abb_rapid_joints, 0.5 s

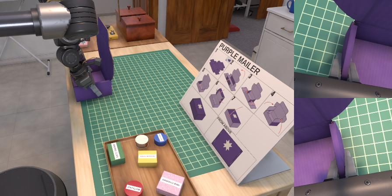R joints 90 13 -120 109 -68 -35 16, 520 -143 27, 44 -7 -90, -17 -99 0, 9. L joints 87 12 -116 99 -57 -32 -16, 559 84 23, 44 -7 -90, -17 -99 -1, 9. Torso joints 774. Base. Camera 260 -1010 624, 41 70 -58, 86 -50 0
T_ROB_R: MoveAbsJ [90.0,13.3,-120.2,109.3,-68.3,-35.0,16.0], vmax, fine, tool0;
T_ROB_R: g_MoveTo 9.3;
T_ROB_L: MoveAbsJ [87.5,12.4,-116.1,99.3,-57.3,-32.1,-16.0], vmax, fine, tool0;
T_ROB_L: g_MoveTo 8.9;
Set_torso [773.9];
Set_base [0.0,0.0,0.0];

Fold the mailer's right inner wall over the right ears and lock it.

T_ROB_R: MoveAbsJ [87.7,13.1,-121.4,107.6,-66.9,-38.1,14.9], vmax, fine, tool0;
T_ROB_R: g_MoveTo 7.4;
T_ROB_L: MoveAbsJ [86.1,12.4,-117.0,99.1,-54.9,-35.7,-17.1], vmax, fine, tool0;
T_ROB_L: g_MoveTo 0.0;
Set_torso [772.0];
Set_base [0.1,0.0,0.0];
